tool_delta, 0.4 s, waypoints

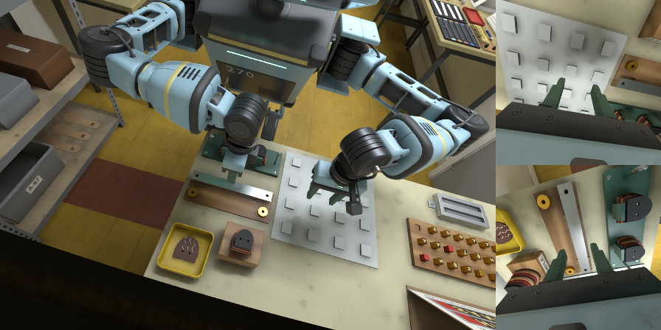R 47 554 331, -1 100 1, 23 -1 97, 46. L 276 550 269, 1 100 0, -97 1 23, 50. Base. Camera 650, 13 84 53, 99 -15 0

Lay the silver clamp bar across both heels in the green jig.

R497499577500500500500 L503496500500500500500
